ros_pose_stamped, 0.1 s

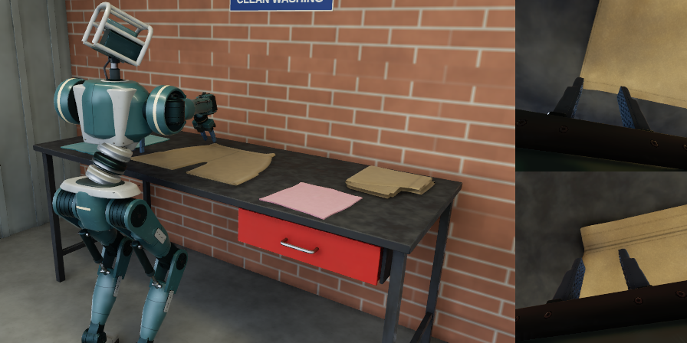R 694 -44 851, 48 -10 -87, -20 -98 0, 50. L 337 146 851, 0 0 -100, -20 -98 0, 50. Base. Camera -1366 -1130 1377, 89 35 -29, 37 -93 3
right_pose: {position: {x: 0.6943, y: -0.0435, z: 0.8508}, orientation: {x: 0.962, y: -0.097, z: 0.255, w: 0.024}}
right_gripper: {position: 0.0497}
left_pose: {position: {x: 0.3369, y: 0.1459, z: 0.8513}, orientation: {x: 0.995, y: -0.101, z: 0.000, w: 0.001}}
left_gripper: {position: 0.0498}
base: {forward: 0.0000, left: 0.0000, turn_left: 0.000}

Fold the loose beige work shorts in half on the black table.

right_pose: {position: {x: 0.6952, y: -0.0431, z: 0.8488}, orientation: {x: 0.962, y: -0.097, z: 0.255, w: 0.024}}
left_pose: {position: {x: 0.3369, y: 0.1459, z: 0.8493}, orientation: {x: 0.995, y: -0.101, z: 0.000, w: 0.001}}
